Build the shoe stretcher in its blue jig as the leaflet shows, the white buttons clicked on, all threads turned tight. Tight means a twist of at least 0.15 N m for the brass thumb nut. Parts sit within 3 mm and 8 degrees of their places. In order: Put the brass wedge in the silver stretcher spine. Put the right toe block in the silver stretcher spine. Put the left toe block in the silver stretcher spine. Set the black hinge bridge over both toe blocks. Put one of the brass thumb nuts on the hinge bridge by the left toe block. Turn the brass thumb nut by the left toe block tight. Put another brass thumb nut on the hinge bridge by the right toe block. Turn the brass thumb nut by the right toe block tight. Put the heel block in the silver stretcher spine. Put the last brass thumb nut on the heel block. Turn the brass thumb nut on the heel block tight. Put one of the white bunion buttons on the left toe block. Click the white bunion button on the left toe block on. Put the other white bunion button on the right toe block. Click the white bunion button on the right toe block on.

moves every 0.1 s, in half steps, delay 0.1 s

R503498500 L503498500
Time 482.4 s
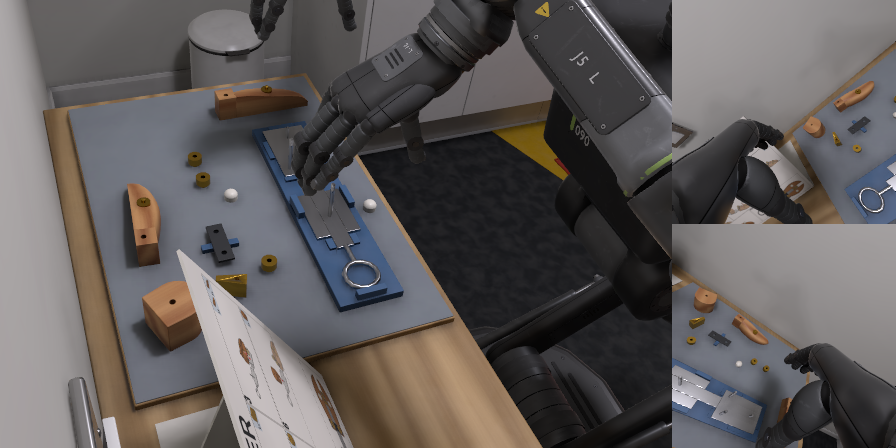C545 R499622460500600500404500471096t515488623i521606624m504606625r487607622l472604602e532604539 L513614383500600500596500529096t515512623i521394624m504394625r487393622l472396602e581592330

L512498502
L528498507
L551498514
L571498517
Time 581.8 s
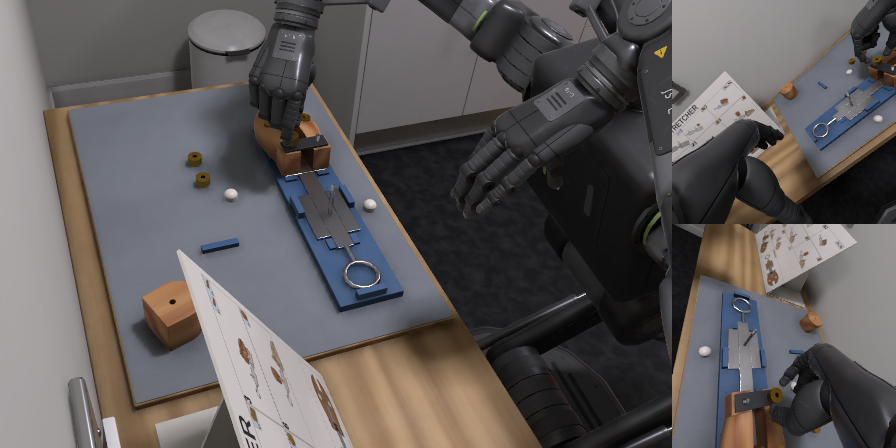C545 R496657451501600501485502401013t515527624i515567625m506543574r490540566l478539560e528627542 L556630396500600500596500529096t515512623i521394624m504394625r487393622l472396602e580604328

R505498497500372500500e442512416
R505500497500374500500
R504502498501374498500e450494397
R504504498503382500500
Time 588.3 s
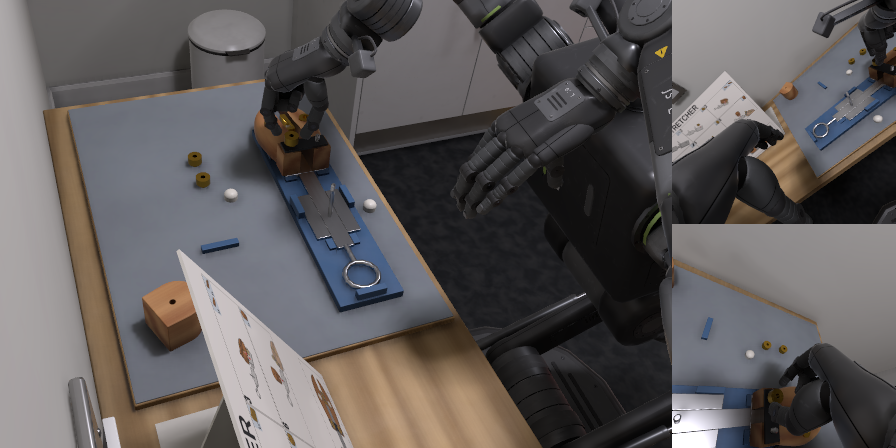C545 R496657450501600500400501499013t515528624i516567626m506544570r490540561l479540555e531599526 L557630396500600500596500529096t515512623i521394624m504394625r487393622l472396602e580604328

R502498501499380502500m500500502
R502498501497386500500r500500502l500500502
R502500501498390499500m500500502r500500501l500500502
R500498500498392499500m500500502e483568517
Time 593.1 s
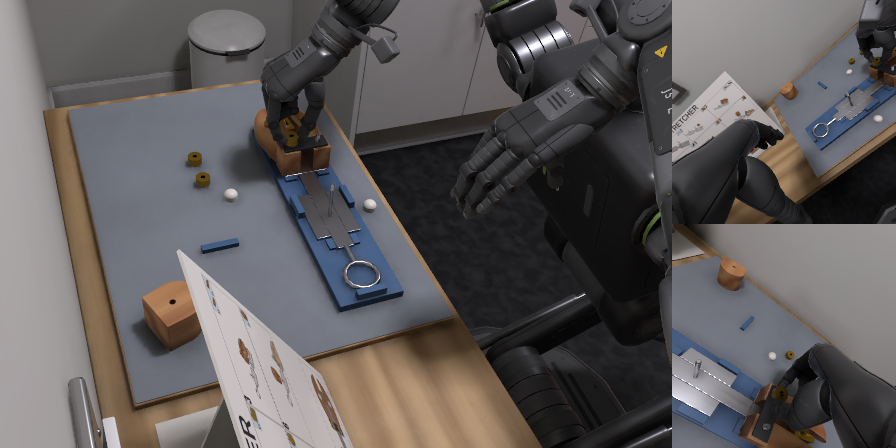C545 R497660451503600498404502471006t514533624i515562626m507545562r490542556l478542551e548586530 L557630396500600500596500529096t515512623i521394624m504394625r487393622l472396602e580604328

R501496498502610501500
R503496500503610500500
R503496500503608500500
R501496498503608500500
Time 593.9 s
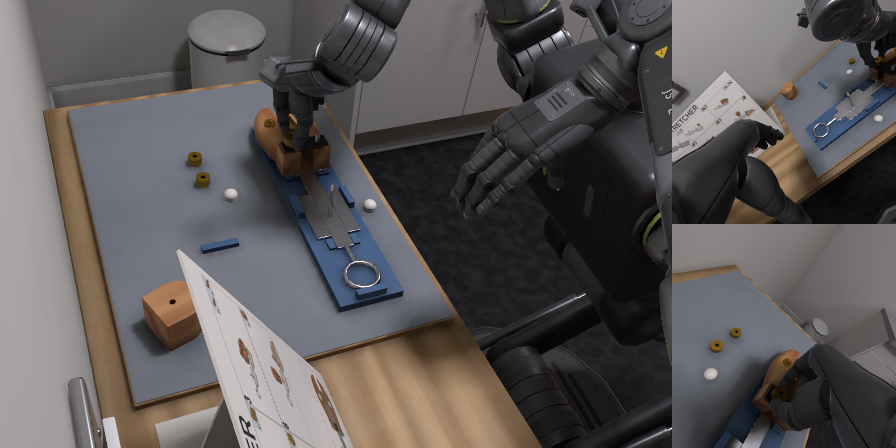C545 R496660451499600497455502589006t515532624i515562626m507545562r490543556l478542551e547576491 L557630396500600500596500529096t515512623i521394624m504394625r487393622l472396602e580604328

R502496501501550498500
R502496501500526500500
R502496501500510500500
hold
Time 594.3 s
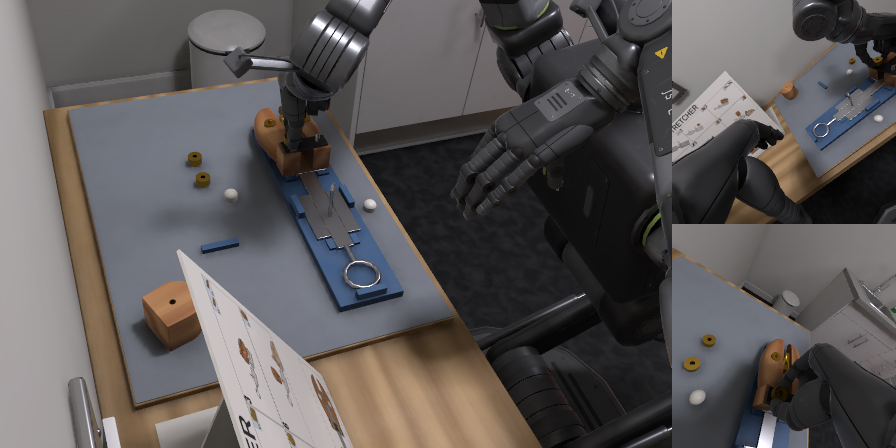C545 R496660451498600498483502599006t516532624i515562626m507545562r490543556l478542551e544578484 L557630396500600500596500529096t515512623i521394624m504394625r487393622l472396602e580604328

hold
Rt502509497i502490497
R502496501500498500500t501504499i501496499e492504506
R502492501500482500500t500499500i500501500e483508527
R502488501501460498500t500499500e474514554
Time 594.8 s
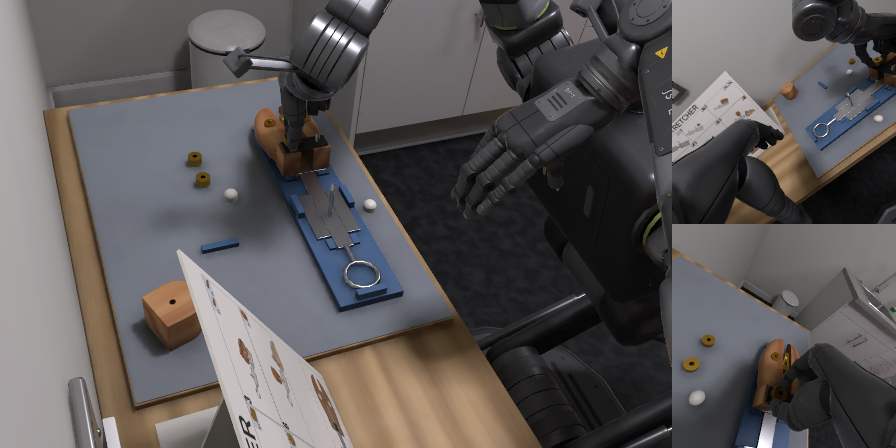C545 R497660451498600498483502599007t516532624i516562626m507545562r490543556l478542551e544578484 L557630396500600500596500529096t515512623i521394624m504394625r487393622l472396602e580604328

R502484501501432498500t500498500i499501500e466526586
R502486501503410500500t500498500i500501500e453546611
R502490501502388501500t500496500i500503500e443572635
R500494500502376501500t500497500e451586641
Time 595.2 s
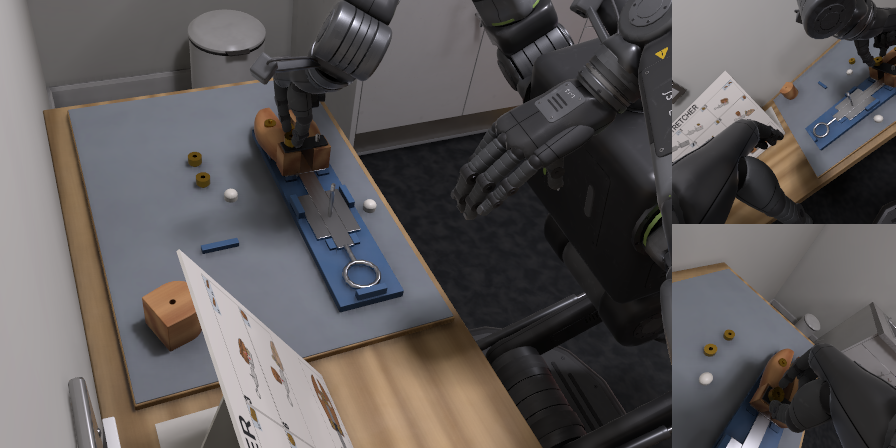C545 R497658450500600499447501585010t516530624i515565626m507545562r490543556l478542551e538583498 L557630396500600500596500529096t515512623i521394624m504394625r487393622l472396602e580604328

R500498503500370500500m500499505r500498503l501498502
R500498503502368501500i500500499m500498507r500497504l500499503
R502496501500368503500m499499508r500498506l500498505e516572625
R503498500500370503500
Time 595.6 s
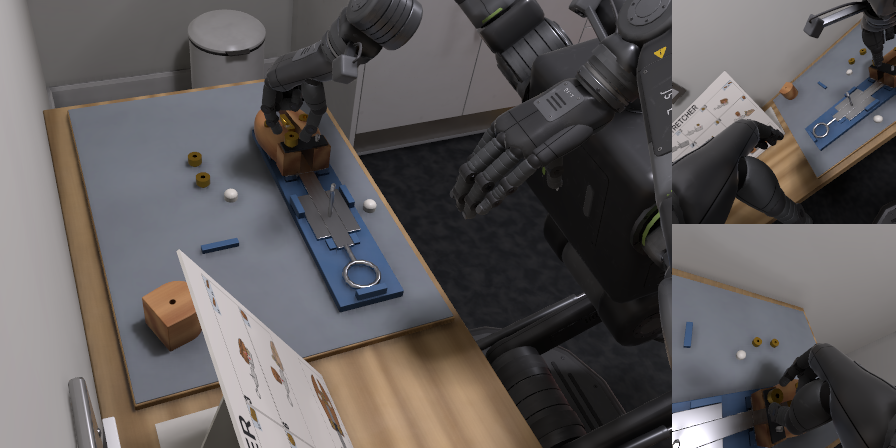C545 R496657451501600500402501519014t516527624i515567626m507544567r490541559l478541553e532598524 L557630396500600500596500529096t515512623i521394624m504394625r487393622l472396602e580604328

R503498500500378500500m500500505r500499503
R502500501500384500500m500500502r500500502l500500502e512574570
R500498500498390499500m500500502r500500502
R501498498498394499500r500500502l501500502e488566524
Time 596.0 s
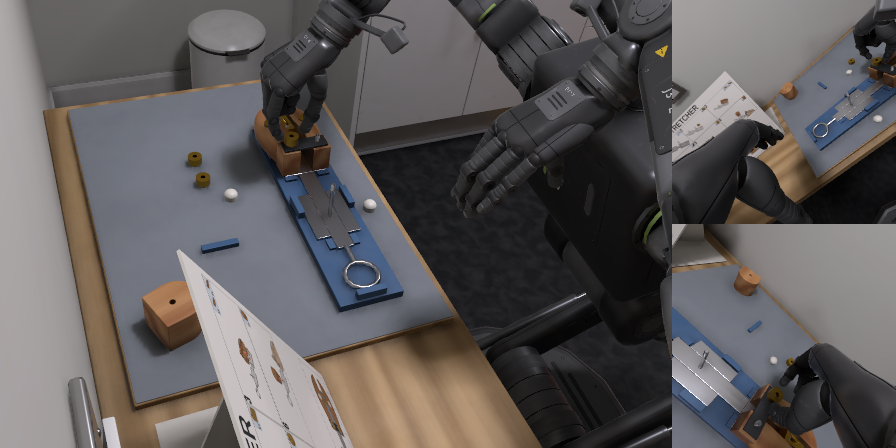C545 R497657451500600501419500442014t516527624i515567625m506543573r490540564l478539557e534612542 L557630396500600500596500529096t515512623i521394624m504394625r487393622l472396602e580604328

R503498497498396499500r500500502e468578505
R501500498498388499500e450590482 Le502498501
R500500500498380499500l500500501
R501500498498372499500
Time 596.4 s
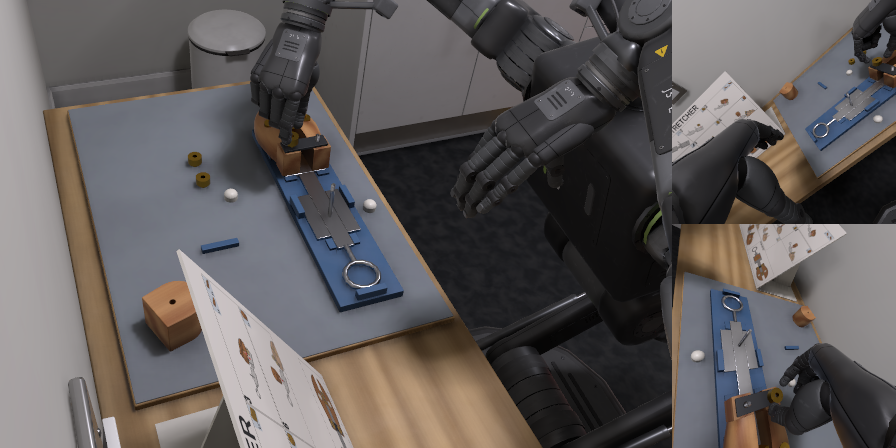C545 R496657451500600501475501403013t516527624i515567625m506543574r490540566l479539559e530626544 L557630396500600500596500529096t515512623i521394624m504394625r487393622l472396602e580603328

R503496497500366500500
R504498495500364500500e438510402
R504500495500364500500e442496391
R503504497500372500500
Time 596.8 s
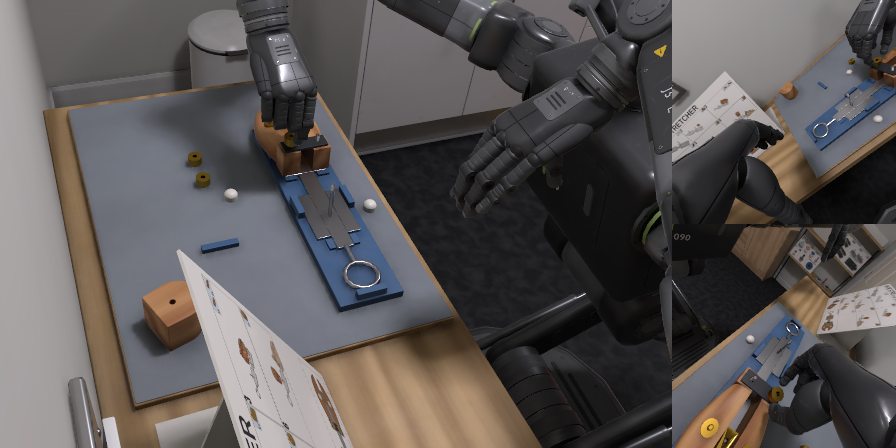C545 R496657451500600500556500417014t516527624i515567625m506543574r490540566l479539559e519632531 L556630396500600500596500529096t515512623i521394624m504394625r487393622l472396602e580603328

R504506498503386500500e462494399
R504506498503400500500e481470419
R504506498502416501500e497436438
R503506500502436501500e508418452
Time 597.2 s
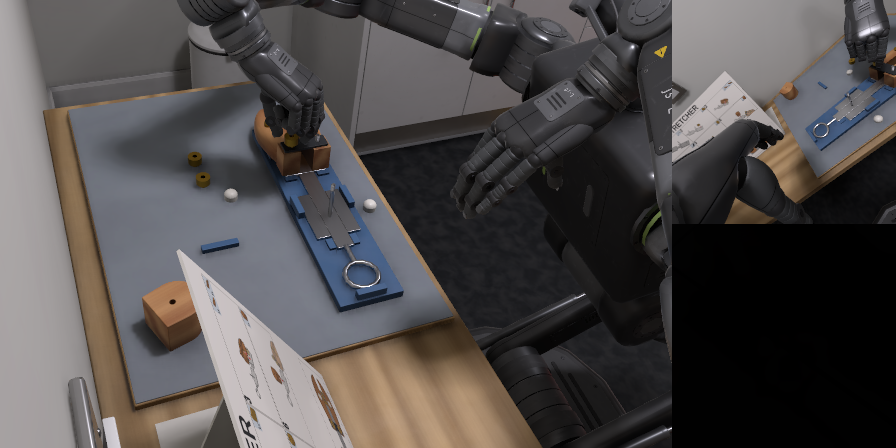C545 R496659451501600499598499478014t516527624i515567625m506543574r490540566l479539559e512631513 L557630396500600500596500529096t515512623i521394624m504394625r487393622l472396602e580603328

R502502501502464501500
hold
hold
hold
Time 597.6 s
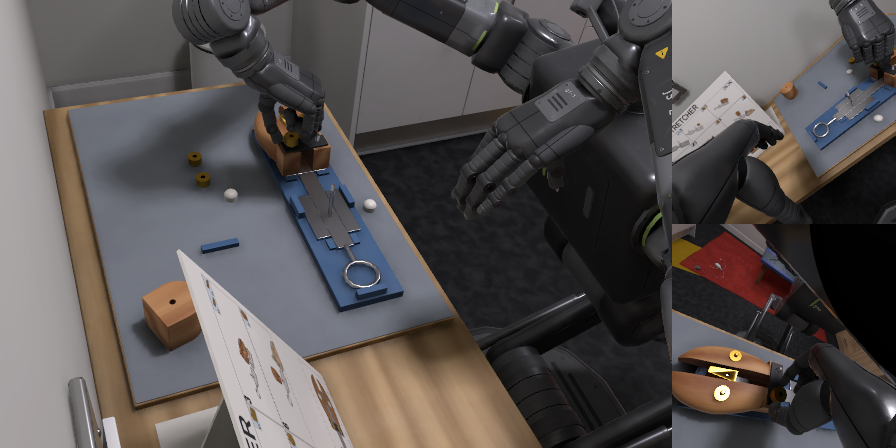C545 R496660450501600500600499508014t516527624i515567625m506543574r490540566l479539559e513620507 L557630396500600500596500529096t515512623i521394624m504394625r487393622l472396602e580604328

Rt500501500
Rt500505500i500496500
hold
Rt499505500i500496500
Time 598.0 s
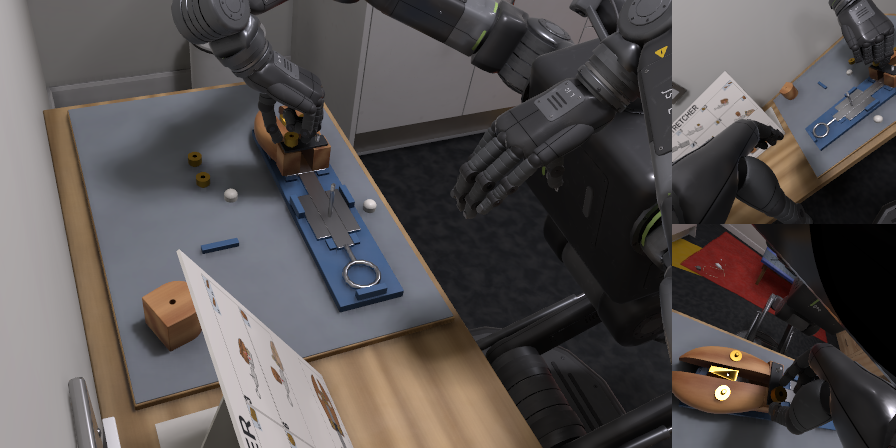C545 R496660451501600500600499508012t516528624i515567625m506543574r490540566l479539559e513620507 L557630396500600500596500529096t515512623i521394624m504394625r487393622l472396602e580604328

Rt499502500i500496500
R503498500500514500500t499499500i500496500
R503498500500530500500t500503499i500498499
R502500501500556500500t501509498i501495498m500500499r500501498l500500499
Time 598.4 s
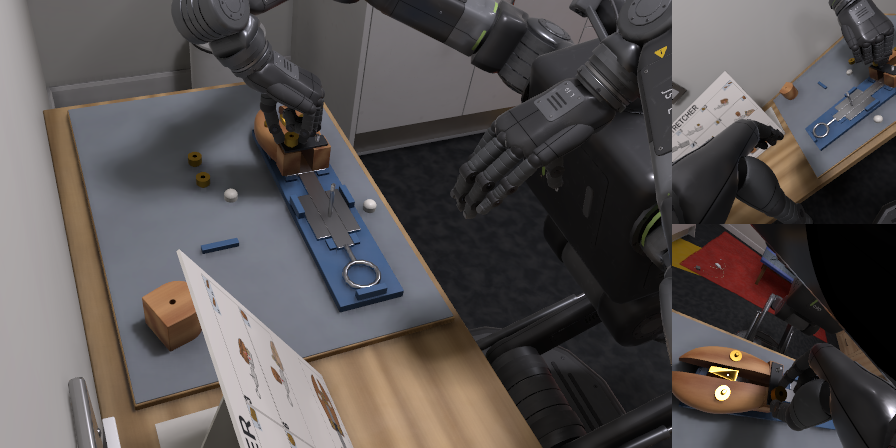C545 R496660450501600500600499506008t515531625i515563626m506543574r490540566l479539559e513620508 L557630396500600500596500529096t515512623i521394624m504394625r487393622l472396602e580604328

R502500501500578500500t501513496i501491497m500500497r500500497l501500497
R502498501500594500500r500500497
R503498503500602500500i501490497m500500497r500500497l501501497
R503496500500606500500t502511497m500500497r500500497
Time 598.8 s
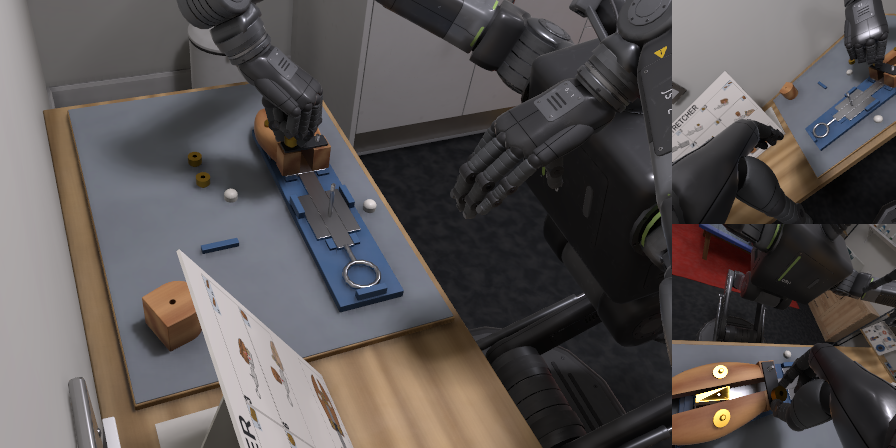C545 R496660451500600500592500461005t514533624i515562625m506543571r490540563l479539557e516622518 L557630396500600500596500529096t515512623i521394624m504394625r487393622l472396602e580604328

R503496500499608502500m500500497r500500497l500500498
R503498500499608502500t503511497m500500497r500500497l500500498
R502496501500610500500
R502496501500610500500m500500497r500501497l500501498
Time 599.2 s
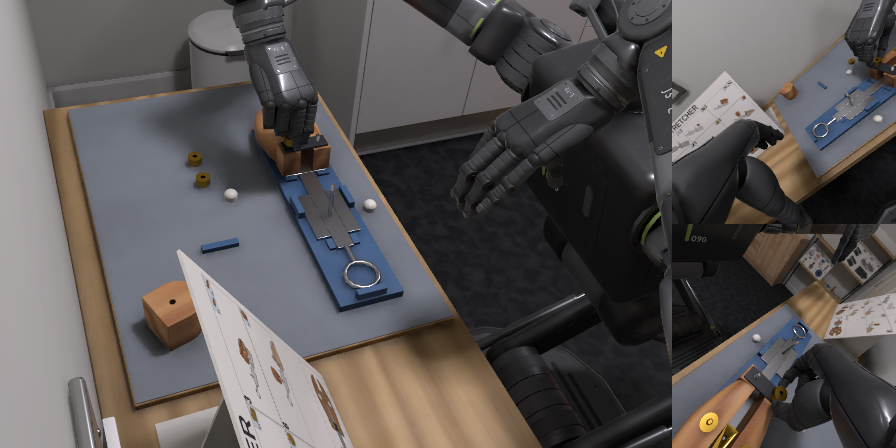C545 R496660451500600500546500411005t514533624i515562625m506544568r490540560l479540554e523623534 L557630396500600500596500529096t515512623i521394624m504394625r487393622l472396602e580604328

R503498500500608500500
R503498500500608503500m500500497l500501498
R503496500500608500500m500501498r499501499
R503496500500608500500
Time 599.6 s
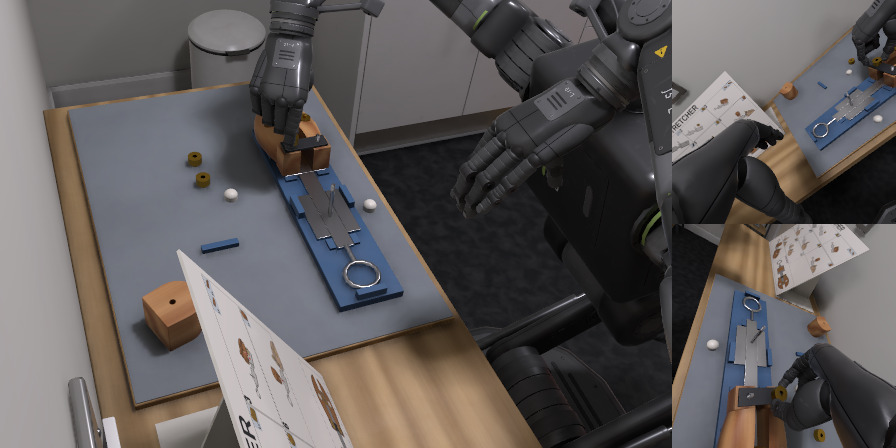C545 R496660451501600501477501403005t515533624i515562625m507544564r490541557l478541552e532620544 L557630396500600500596500529096t515512623i521394624m504394625r487393622l472396602e580604328

R501498498500610500500
R501496498500610500500m500501499r500502499
R501496498502610501500
R501496498502610501500
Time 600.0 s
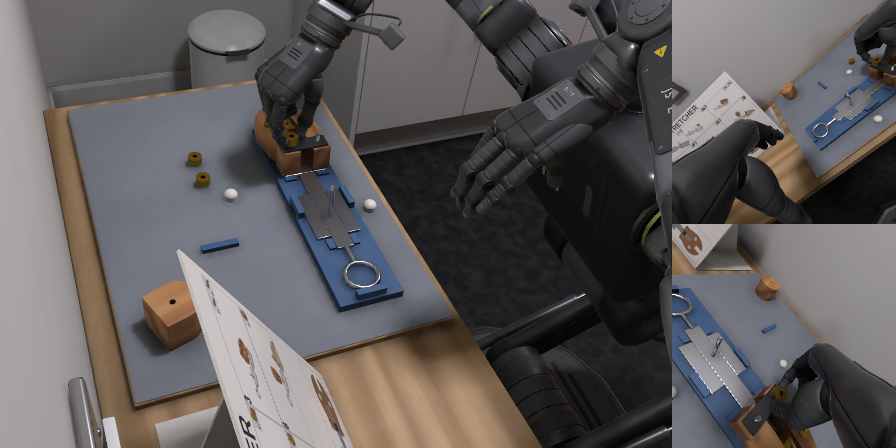C545 R497660451502600499419501441006t515533624i515562625m507545563r490542556l478542551e535612542 L557630396500600500596500529096t515512623i521394624m504394625r487393622l472396602e580604328

R501496498502610501500
R501496498502610501500
R500496500502610501500
R500496500503610500500
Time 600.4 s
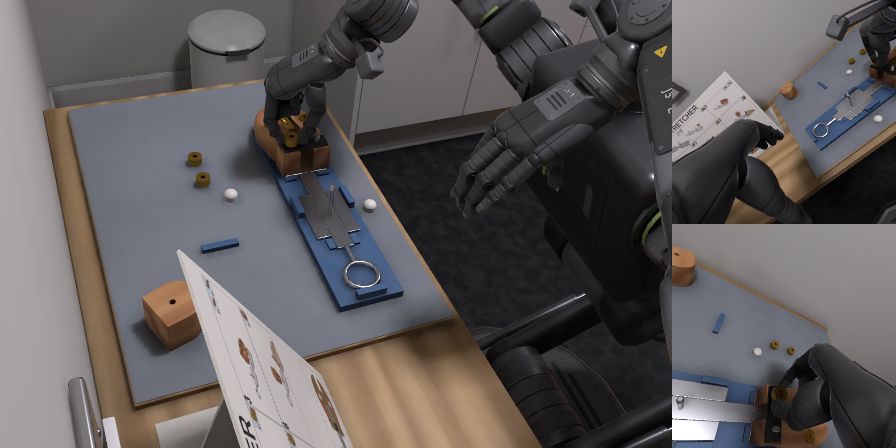C545 R497660451501600498400501507006t515533624i515562625m507545562r490543556l478542551e532601528 L557630396500600500596500529096t515512623i521394624m504394625r487393622l472396602e580604328

R500496500501610498500
R501496498501610498500
R503496500503606500500
R502496501503598500500
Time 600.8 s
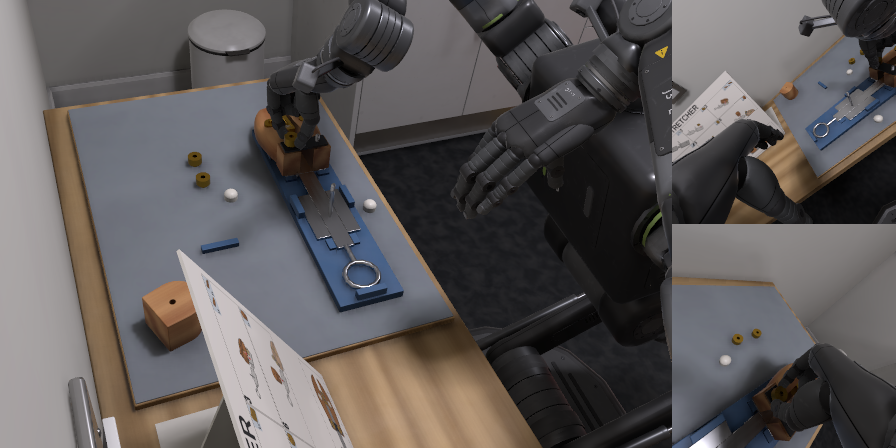C545 R496660451500600497429502570006t514532624i515562625m507545562r490543556l478542551e528595510 L557630396500600500596500529096t515512623i521394624m504394625r487393622l472396602e580604328

R502496501501582498500
R502496501501564498500
R502496501501540498500
hold
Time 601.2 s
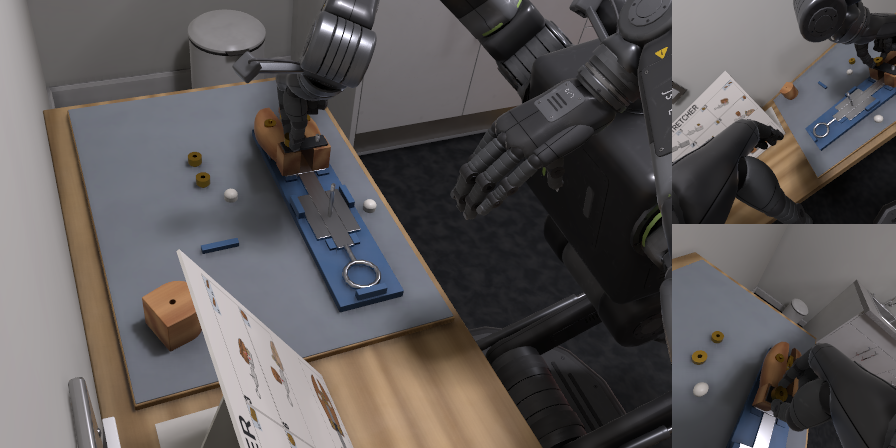C545 R496660451499600498476502597006t514532624i515562625m507545562r490543556l478542551e526595499 L557630396500600500596500529096t515512623i521394624m504394625r487393622l472396602e580604328

R503496500500506500500t504512497
hold
hold
Rt502507498i501494498e506490492
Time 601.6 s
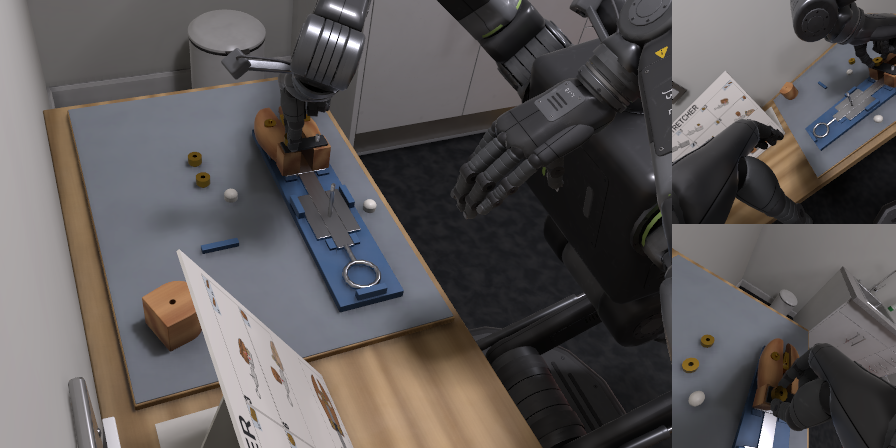C545 R497660450499600499485501599006t515533624i515562625m507545562r490543556l478542551e525596498 L557630396500600500596500529096t515512623i521394624m504394625r487393622l472396602e580604328

R502496501500498500500t500502500i500498500e512482492
R502492501500482500500t499499500i500501500e519474495
R502488501501462498500t500498500i500501500e517480511
R502484501503434500500i500501500e517486532
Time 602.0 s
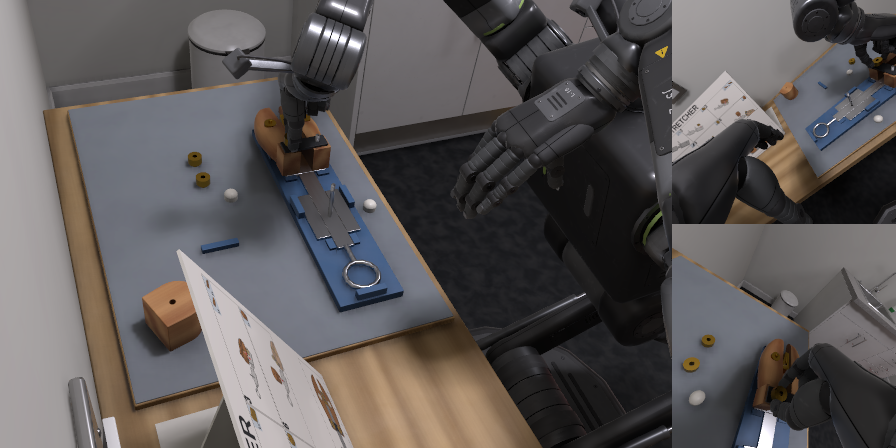C545 R496660450499600499481501598008t515532625i515564625m507545562r490543556l478542551e527593497 L557630396500600500596500529096t515512623i521394624m504394625r487393622l472396602e580603328

R502484501503412500500t500497500i500502500
R502488501500392500500
R502494501500382500500t500497500i500501500m500499505r500498503l500500503
R502498504500374500500m500498507r500499503l500499503
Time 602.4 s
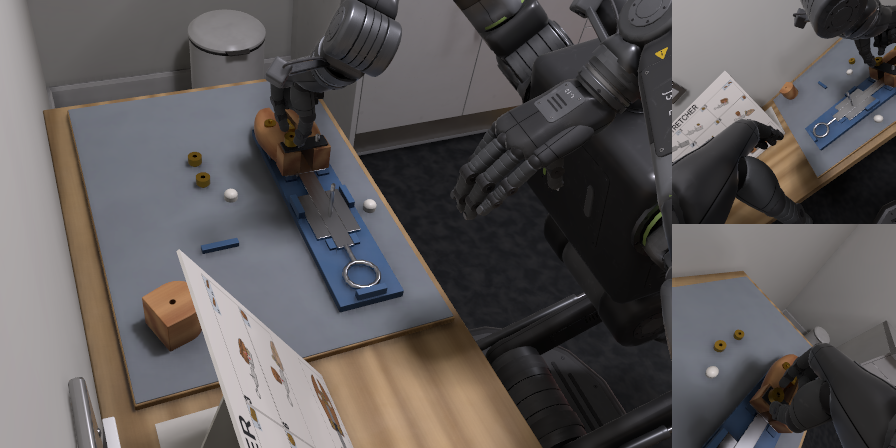C545 R496657450500600499435500576012t515529625i515566625m507545562r490543556l478542551e530591506 L557630396500600500596500529096t515512623i521394624m504394625r487393622l472396602e580604328

R503498503502372501500m500499508r500498506l501498506
R502498501502372501500m500500504r500499504l500499503e515568624
R502498501499372502500m499501503l500500503
R502498501500376500500r500500502l500500502e520578599
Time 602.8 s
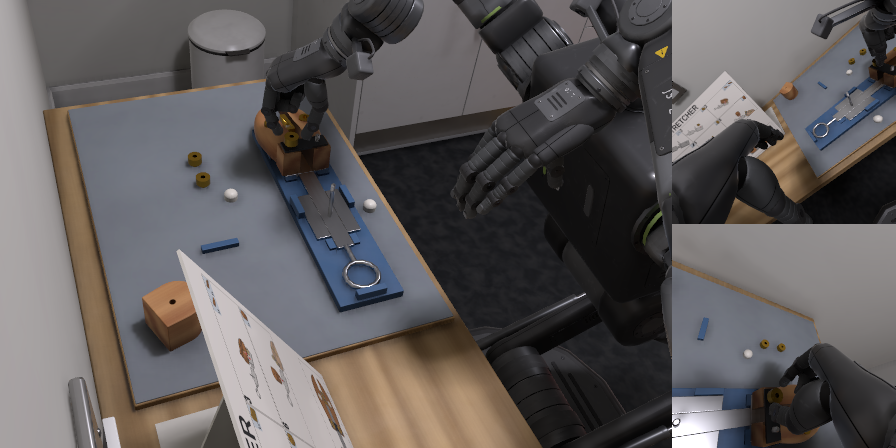C545 R496657450500600500400500504013t515527625i515566625m507544571r490541562l478540556e531601528 L557630396500600500596500529096t515512623i521394624m504394625r487393622l472396602e580604328

R502498501500382500500m500500502r500500502
R502498501498388499500m500500502r500500502
R500500500498392499500r500500502l501500501
R500498500498390499500m500500502e474580512
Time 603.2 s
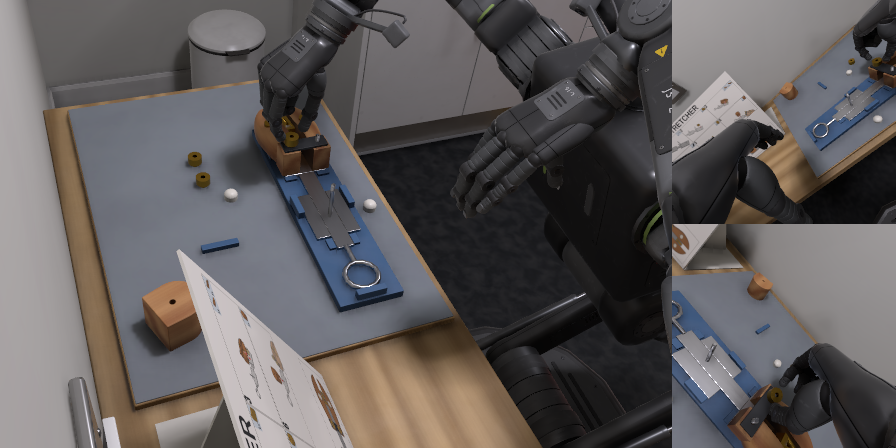C545 R497657451500600501426501432013t515527625i515566625m506544573r490541564l478540558e534614543 L557630396500600500596500529096t515512623i521394624m504394625r487393622l472396602e580603328

R501498498498388499500l500499501e455588489 Le501500498
R502500501498384499500r500499501
R501500498498378499500
R503498497498372499500
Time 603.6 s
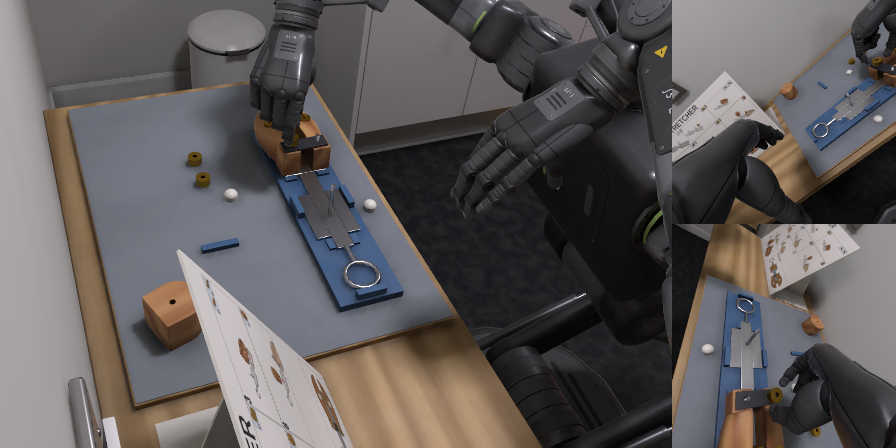C545 R496657451500600501489501401013t515527625i515566625m506544574r490540566l478539560e528629543 L556630396500600500596500529096t515512623i521394624m504394625r487393622l472396602e581603327

R503498497500370500500l501500500
R504500498500370500500e445494400
R504500498500368500500
R504502498502372501500e457488389
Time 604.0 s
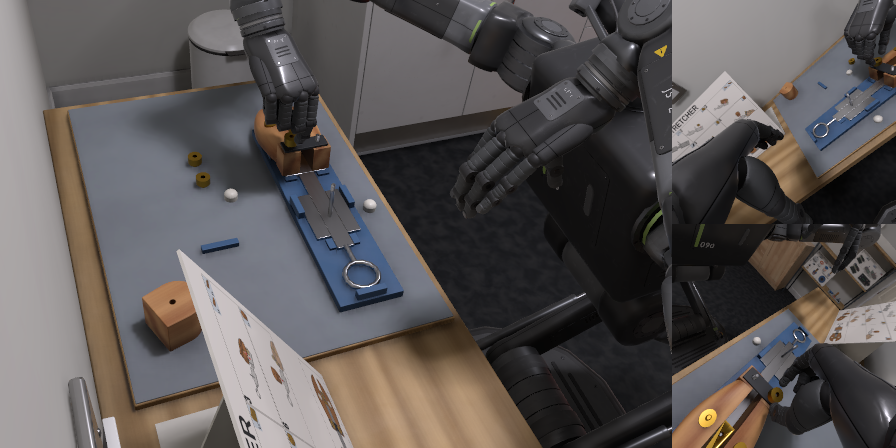C545 R496657451500600499566500425013t515527625i515566625m506544575r490540566l479539560e517632528 L557630396500600500596500529096t515512623i521394624m504394625r487393622l472396602e581603328

R503504497503388500500e472478405
R501506498504404501500e496432427
R503504500502418501500e512398438 Le498502499
R503506503502430501500e522400445
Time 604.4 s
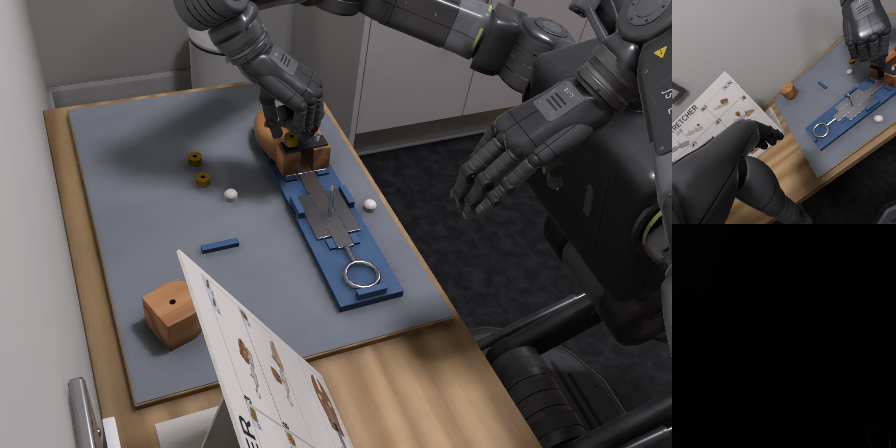C545 R496659450501600499599499490013t515527625i515566625m506544575r490540566l479539560e512627511 L556630396500600500596500529096t515512623i521394624m504394625r487393622l472396602e581603328

R503506503502444501500e522422454
R500504503502466501500
hold
hold
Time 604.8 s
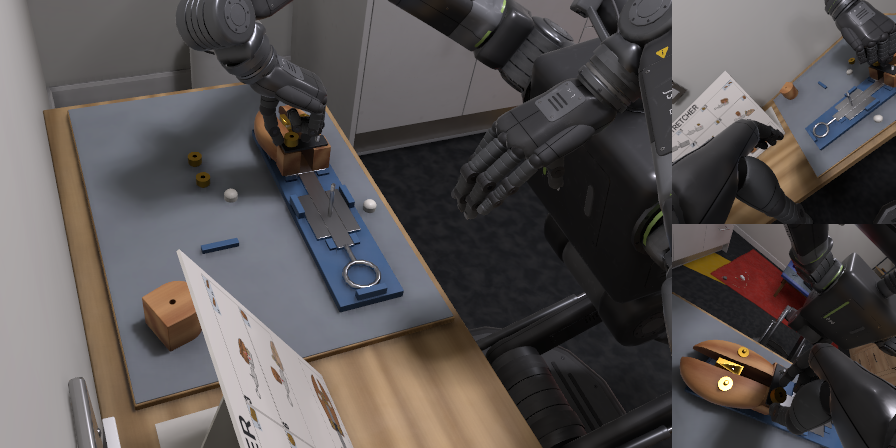C545 R497660451500600500596500527013t515527625i515566625m506544575r490540566l479539560e516611502 L557630396500600500596500529096t515512623i521394624m504394625r487393622l472396602e580603328

hold
Rt501502500i500499500
R503498500t500506500i500495500
R503498497
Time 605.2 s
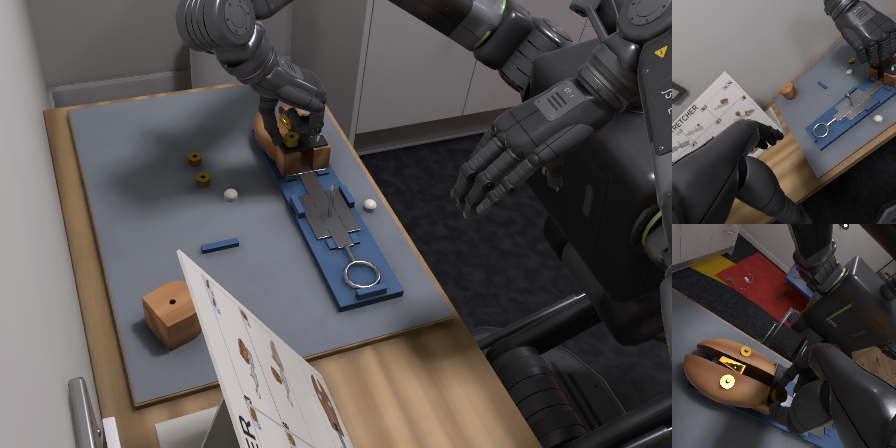C545 R496660451500600500596500528013t515527625i515566625m506544575r490540566l479539560e516611502 L557630396500600500596500529096t515512623i521394624m504394625r487393622l472396602e580603328

Rt500505500i500495500
Rt500502499i500498499
R503500500500512500500t500506498i501494498m500500499r500500499l500500499
R503500500500530500500t500510497i501490497m500500497r500500497l500500497
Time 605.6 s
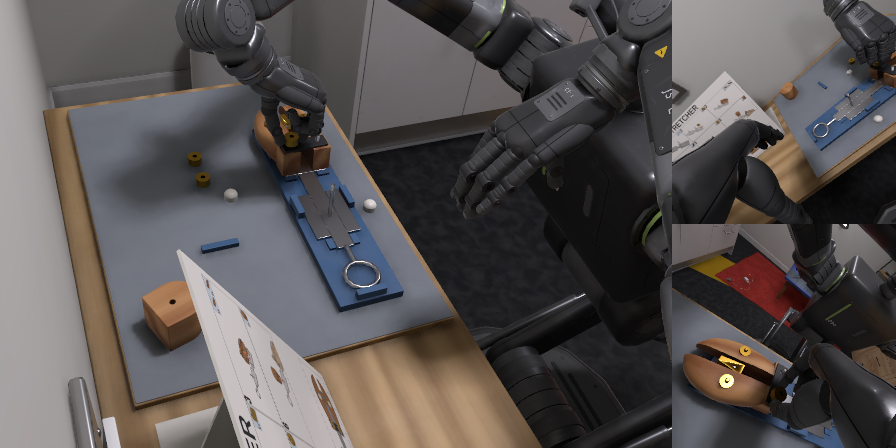C545 R496660450500600500596500528007t515531625i515563626m506544575r490540566l479539560e516611502 L557630396500600500596500529096t515512623i521394624m504394625r487393622l472396602e580603328

R502498501500556500500t501512497i502489497l501500497
R502498501499578502500m500500497r500500497
R502498501499594502500m500500497r500500497l501501497
R502498501498602499500m500500497r500500497
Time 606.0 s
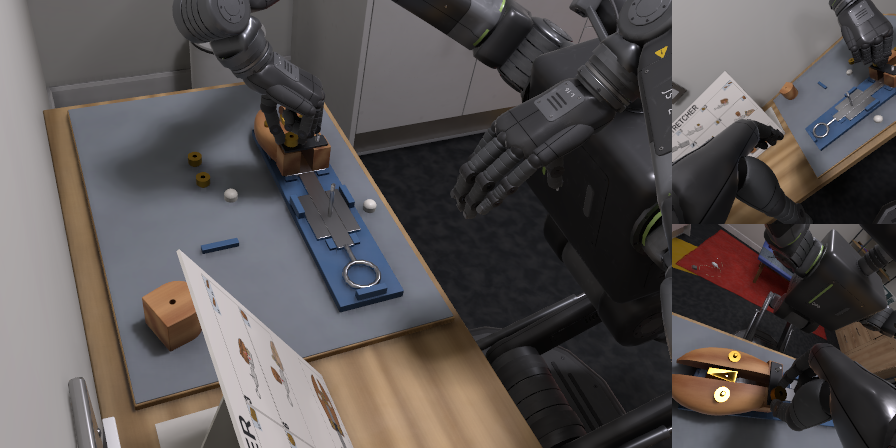C545 R496660450500600501600500497006t515532624i516562625m506544572r490540563l479539557e516612508 L557630396500600500596500529096t515512623i521394624m504394625r487393622l472396602e580603328

R502498501498606499500m500500497r500500497l500500498
R502498501500606500500m500500497r500500497l500500498
R503498500500608500500
R503498500500608500500m500500497r500501498l500501498
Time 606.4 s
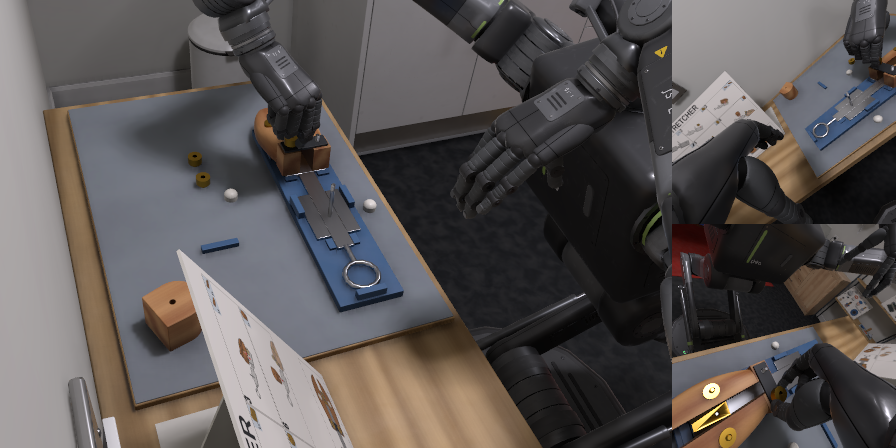C545 R496660450500600501576500435006t514532624i516562625m506544568r490540559l479540554e521613524 L557630396500600500596500529096t515512623i521394624m504394625r487393622l472396602e580603328

R502498501500608500500
R502498501500608500500m500500497l500501499
R503498500500608500500t503511497m500501498r499501499l500501499
R503498500500608500500
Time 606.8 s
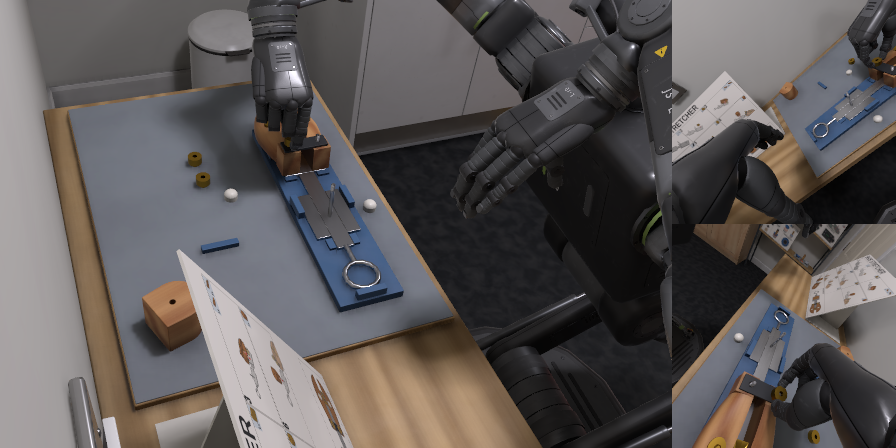C545 R496660451501600501517501401006t514532624i516562625m507544564r491540557l479541552e531612538 L557630396500600500596500529096t515512623i521394624m504394625r487393622l472396602e580604328

R503498500502608501500
R503498500502608501500r500502499
R504496498502610501500
R503498500502608501500
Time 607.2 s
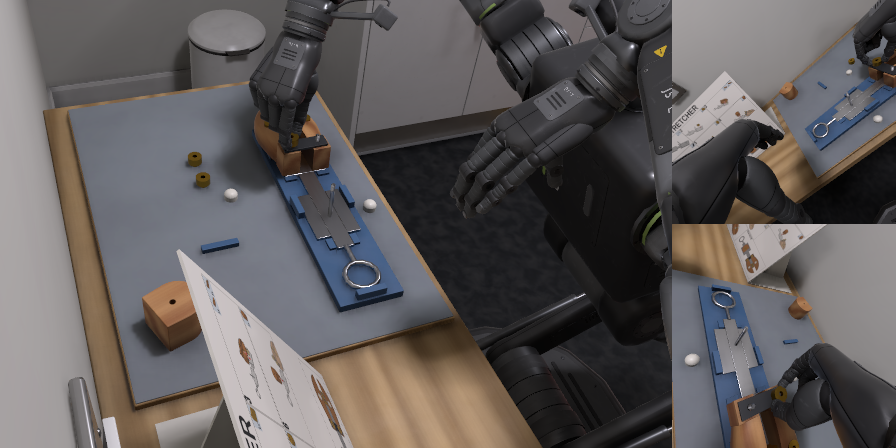C545 R496660451502600500449501414006t514532624i516562625m507545563r490542556l478541551e541603542 L557630396500600500596500529096t515512623i521394624m504394625r487393622l472396602e580604328

R503498500502608501500
R501496498502608501500
R501496498502608501500
R501496498502604501500
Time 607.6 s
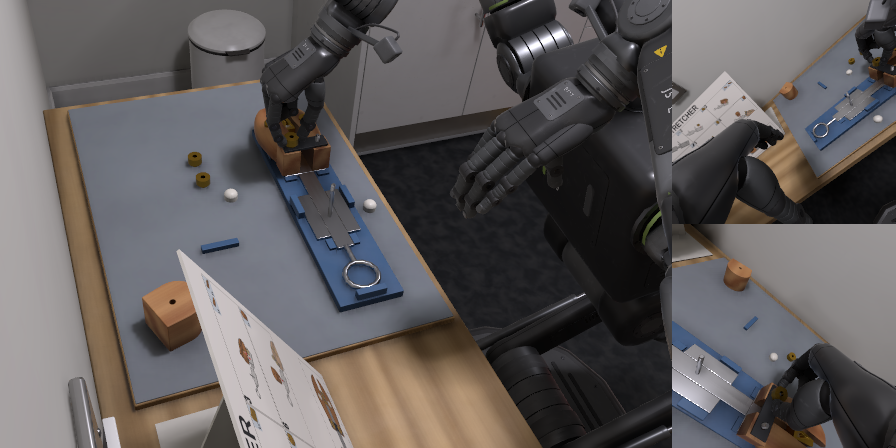C545 R497660451502600499406502467006t514533624i516562625m507545563r490543556l478541551e548585529 L557630396500600500596500529096t515512623i521394624m504394625r487393622l472396602e580604328

R500496500502596501500t505511497
R501496498502578501500
R501496498502560501500
R501496498502536501500
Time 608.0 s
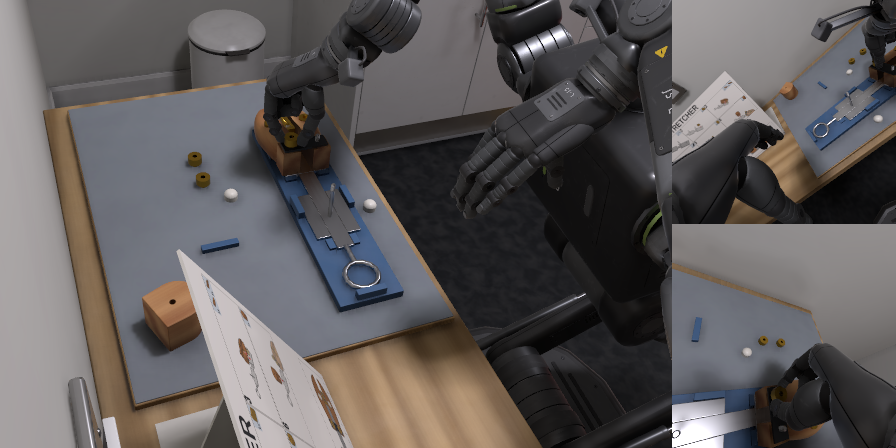C545 R497660451501600498404501528006t515532624i516562625m507545563r490543556l478541551e549577511 L557630396500600500596500529096t515512623i521394624m504394625r487393622l472396602e580604328

hold
hold
hold
Rt502506498i500494498
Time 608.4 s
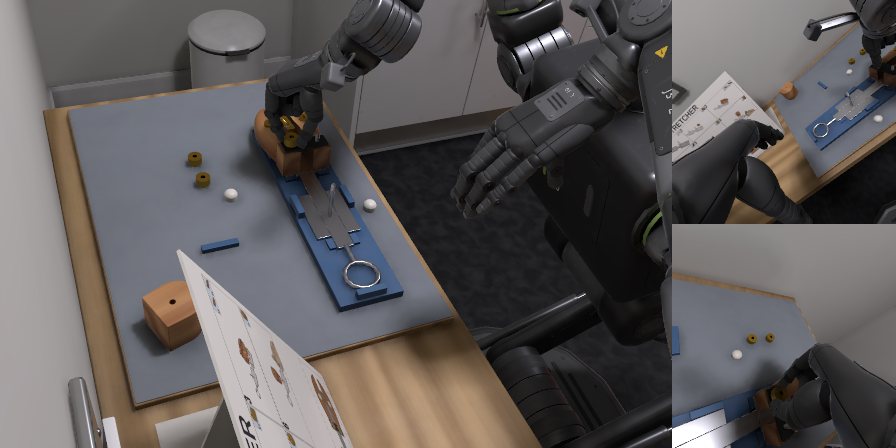C545 R497660451500600498410501543006t515532624i516562625m507545563r490543556l478541551e549576505 L557630396500600500596500529096t515512623i521394624m504394625r487393622l472396602e580604328

Rt500501500i500499500e488508508
R501492498503486500500t500499500i500501500e474522535
R502488501503466500500t500498500i500501500e464540566
R502484501503442500500t500498500i500501500e458562598
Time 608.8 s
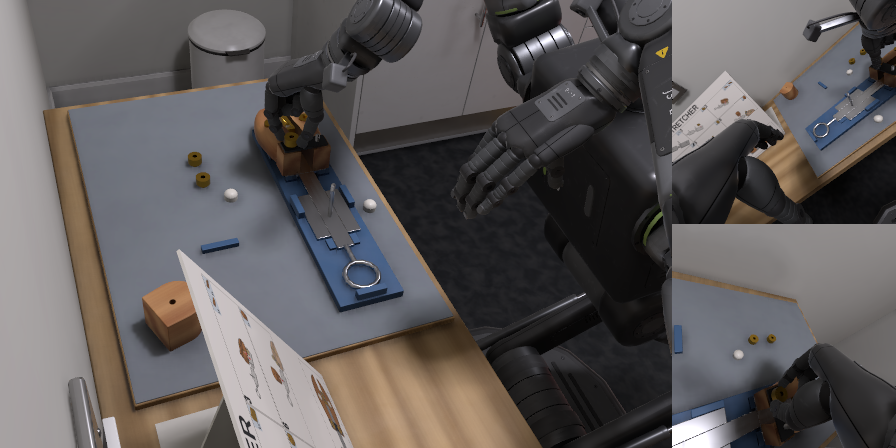C545 R496659450500600499407501538009t515531625i516564626m507545563r490543556l478541551e547577507 L557630396500600500596500529096t515512623i521394624m504394625r487393622l472396602e580604328

R502486501500426500500t500497500i500502500e454586615
R502490501500408500500t500497500i500503500e447622627
R500496503502398501500t500497500i500502500m500499503r500499502l500499501e452640621
R499500504502392501500m500500506r500499504l500499503
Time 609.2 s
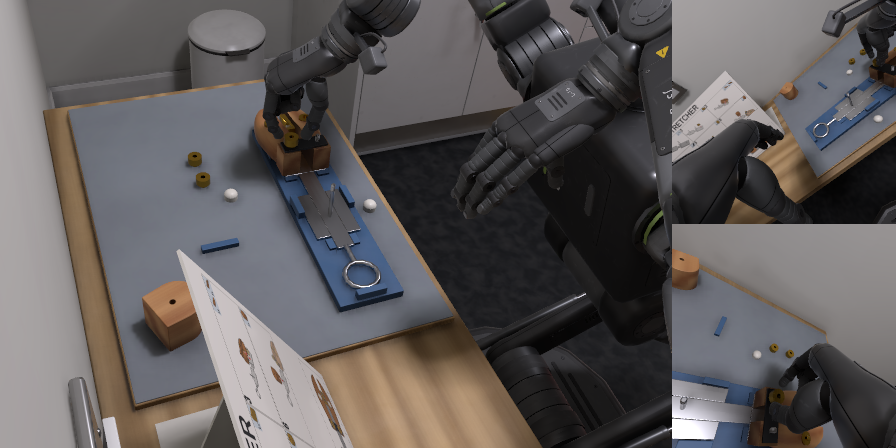C545 R497657450501600500401501488013t515528625i516567626m507545563r490543556l478541551e539592527 L557630396500600500596500529096t515512623i521394624m504394625r487393622l472396602e580603327

R500504503500392503500m500500506l501497504
R503506500500394503500r500499506l501499505
R503508500499398502500m500500502
R501508498500416500500i499500500m500500502r500499505l500500502
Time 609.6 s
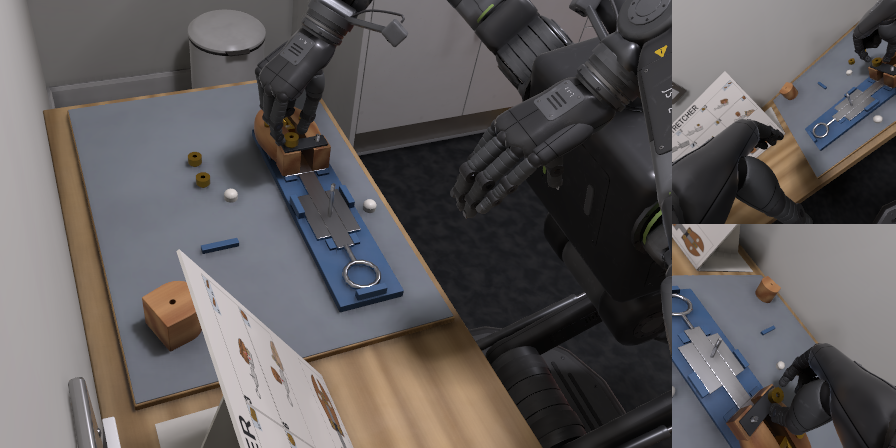C545 R496658451499600501432500427014t515527625i516567626m507545570r490541562l479539556e535613543 L557630396500600500596500529096t515512623i521394624m504394625r487393622l472396602e580603328

R501508498498438499500r500500502l500500502
R501506498500464500500m500500502r500500502
R503502500l500500502
R503498500m499500502
